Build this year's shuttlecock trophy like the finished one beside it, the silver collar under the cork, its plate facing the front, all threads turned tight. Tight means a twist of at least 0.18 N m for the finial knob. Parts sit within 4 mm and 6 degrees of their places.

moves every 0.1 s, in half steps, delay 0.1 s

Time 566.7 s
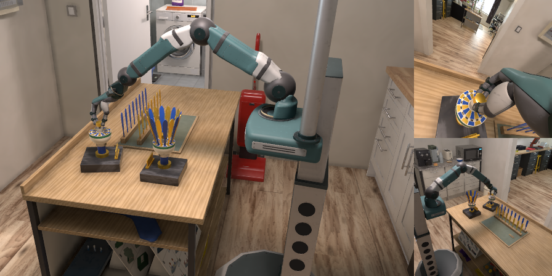C526 R394668626489597479414501551020t515529624i524562626m506564625e499570609

R500508500t502509498
R500506500i499494498m500496499
Rt501510498
R500506500500500500500t501511497i499493498
Rt501512497
hold
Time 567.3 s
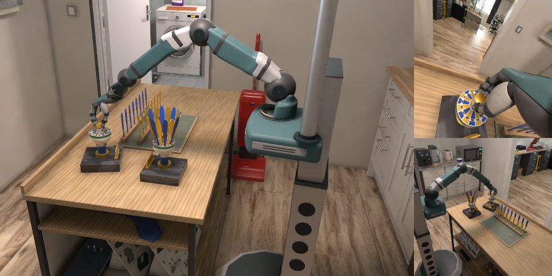C526 R394669626489597479414501550019t515529624i524562626m506563625e499570610

R500502500
R500496500
R500492500
R500486500
R500484500
hold
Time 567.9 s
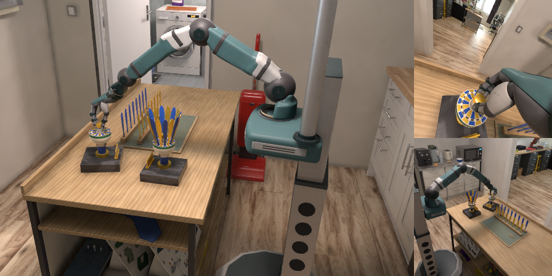C526 R394669626489597479414501550019t514529624i524562626m506564625e499570609

hold
R503498500
hold
hold
R501502499503496500500
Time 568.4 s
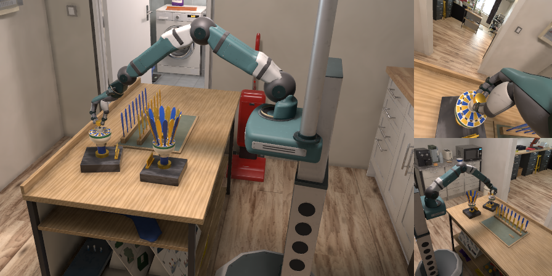C526 R394667626489597479414501550019t514529624i524562626m506564625e499569609

R501504499504494499500
R499506499504494499500
R499504499504494499500
R500506500503496500500
R500506500
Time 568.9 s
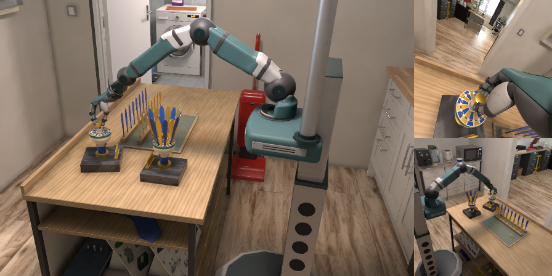C526 R394668626491598482411500547019t514529624i524562626m506564625e499570609

R500508500
R500508500
hold
hold
R500500500
R500494500
